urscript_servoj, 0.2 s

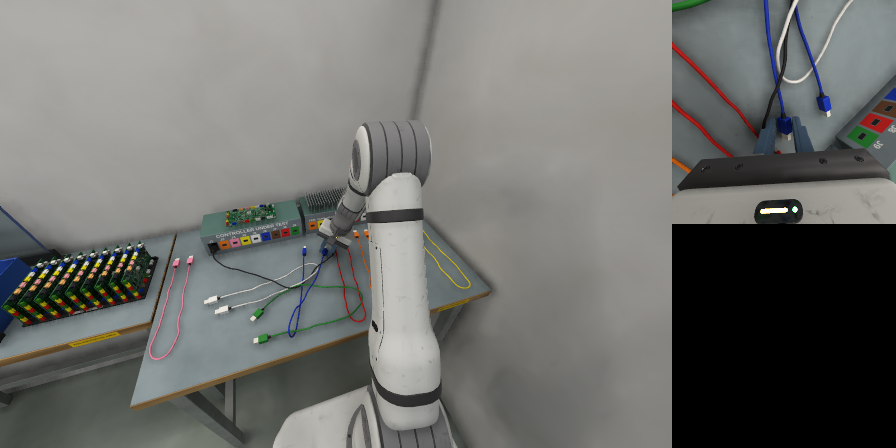R joints 11 31 111 37 35 -7, 593 -20 23, 20 32 -93, 51 77 38, 23. Torso joints 402. Base. Camera 5 125 644, 74 -23 -64, -30 -96 0
servoj([0.1837, 0.5366, 1.9356, 0.6433, 0.6183, -0.1243])
rq_move(202)
set_torso([0.402])
set_base([0.000, 0.000, 0.0000])

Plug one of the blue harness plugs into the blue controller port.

servoj([0.1761, 0.5432, 1.9310, 0.6435, 0.6140, -0.1182])
rq_move(203)
set_base([0.000, 0.000, -0.0001])
